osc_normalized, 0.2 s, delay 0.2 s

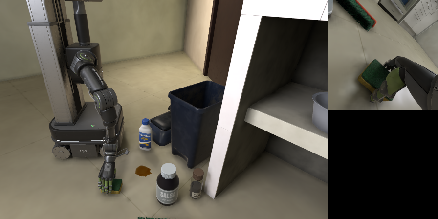R 208 -413 37, 0 0 -100, -12 -99 0, 83, tips 16 -2 113, 25 100 110, 7 102 114, -11 102 110, -29 98 91. Camera 424 -1157 934, 7 87 -49, 100 -6 4

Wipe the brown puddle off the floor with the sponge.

[0.000, 0.000, 0.000, 0.000, 0.000, 0.000, -1.00, 0.000, 0.000, 0.000, 0.000, 0.000, 0.000, 0.000, 0.000, 0.000, 0.000, 0.000, 0.000, 0.000, 0.000, 0.000]
